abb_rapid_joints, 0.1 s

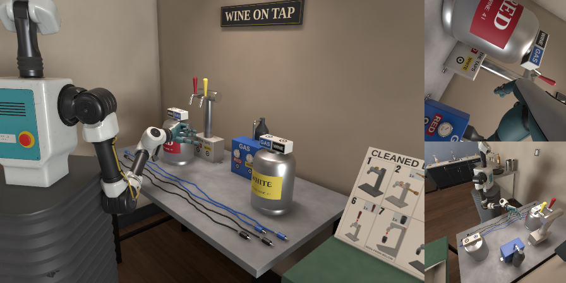R joints 6 5 111 -50 -45 -29, 505 -388 932, 31 -93 -20, 95 30 9, 96, tips 15 -11 124, 23 102 126, 6 104 125, -10 40 66, -21 39 60. Torso joints 282. Base. Camera -805 -655 1363, 94 13 -32, 14 -99 1
MoveAbsJ [6.3,5.2,111.3,-50.3,-45.4,-28.7], vmax, fine, tool0;
g_MoveTo 96.0;
Set_thumb [15.0,-10.6,123.5];
Set_index [23.5,101.9,125.6];
Set_middle [6.0,104.5,125.3];
Set_ring [-10.0,40.4,66.1];
Set_little [-21.1,39.2,60.1];
Set_torso [282.0];
Set_base [0.0,0.0,0.0];

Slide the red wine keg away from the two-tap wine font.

MoveAbsJ [9.4,5.6,110.9,-43.6,-49.7,-21.2], vmax, fine, tool0;
Set_thumb [15.1,-10.1,124.0];
Set_index [23.6,104.0,125.4];
Set_middle [6.1,104.3,125.3];
Set_ring [-10.1,40.6,65.9];
Set_little [-21.4,39.3,60.3];
Set_base [-0.1,-0.2,0.0];
